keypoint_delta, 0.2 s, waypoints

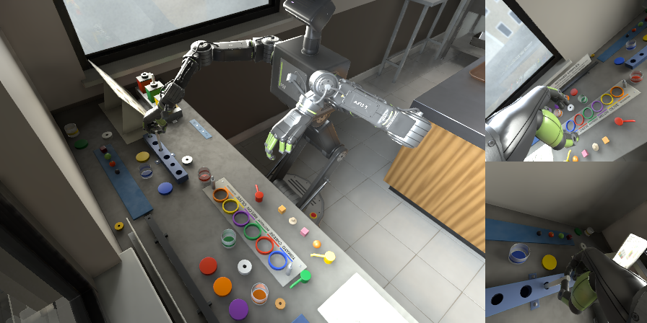R -361 832 941, 0 100 0, -100 0 4, 1, tips 18 34 106, 19 56 109, 6 44 69, -10 40 61, -21 40 55. L 120 615 627, 1 100 0, 83 -1 55, 58, tips 15 -11 124, 24 -83 125, 7 -83 125, -10 -40 66, -22 -39 60. Base. Camera 962, 0 73 68, 100 -1 0

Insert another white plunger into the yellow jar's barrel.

R500471501495500501504500500t500510495i502488493m500500497r500500498l500500498 L500500500504500503496500498t500499500i500500500m500501500r500500500l500500500 B500500500
